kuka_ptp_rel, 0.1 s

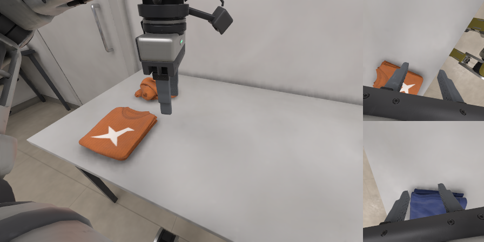R joints 124 59 -104 83 -75 107 -73, 451 -372 1042, 0 0 -100, 99 14 0, 59. L joints 118 43 -85 116 -61 102 -1, 334 144 1041, 0 0 -100, -98 -22 0, 60. Torso joints 317. Base. Head 22 42. Camera 118 31 1196, 69 28 -67, 37 -93 0

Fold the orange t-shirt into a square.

L: PTP_REL {A1 -0.28, A2 0.26, A3 0.04, A4 -0.24, A5 -0.58, A6 0.22, A7 -1.54}
